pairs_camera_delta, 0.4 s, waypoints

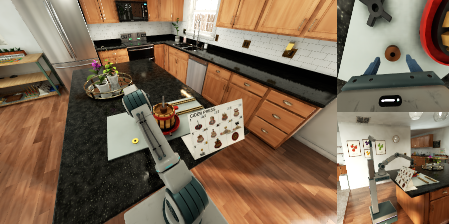R -246 31 950, 0 75 66, 84 35 -41, 74. Base. Head -31 41. Camera 718, 0 -76 -66

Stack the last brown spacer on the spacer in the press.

position x=+0 y=+29 z=+27 rotation rx=+0.1 ry=+0.0 rz=+0.0 | base forward=+0 left=+0 turn_left=+0.0
